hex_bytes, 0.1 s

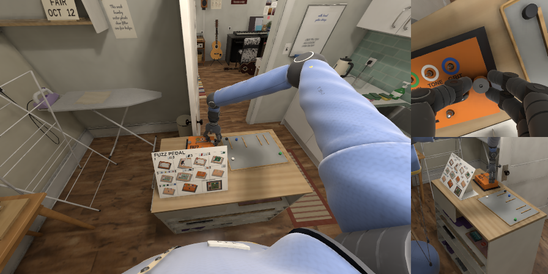R 50 785 695, 0 100 0, 93 0 -36, 22, tips 0 -23 176, 15 22 178, -15 21 177. Base. Camera 867, 0 73 68, 100 0 0

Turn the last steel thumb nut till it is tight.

7FB7FF805800800800E2B8008417EA8007D07F68007D47EF800800800
